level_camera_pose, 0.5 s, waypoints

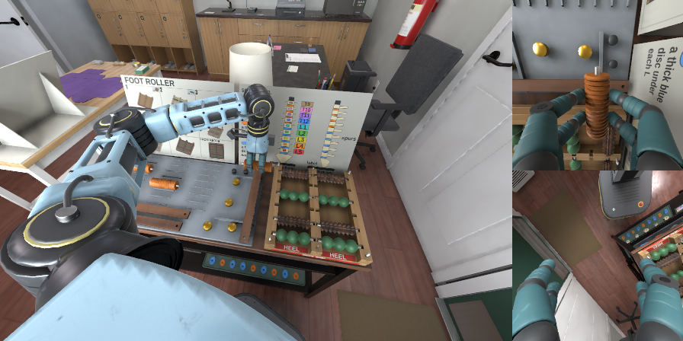R 396 286 -22, 0 100 0, -74 0 67, 112, tips 19 -66 131, 19 66 131, -19 66 131, -19 -66 131. L 4 446 420, -1 100 0, 17 0 99, 28, tips 19 22 130, 19 -23 131, -19 -23 131, -19 22 130. Base. Head 33 49. Camera 550, 0 75 66, 100 0 0
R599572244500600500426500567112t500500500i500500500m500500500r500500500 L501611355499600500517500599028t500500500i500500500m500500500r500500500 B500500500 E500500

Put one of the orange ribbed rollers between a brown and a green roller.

R599572244500600500425500567112 L531613346500600502516498599013t500491497i500515495m500515495r500485495
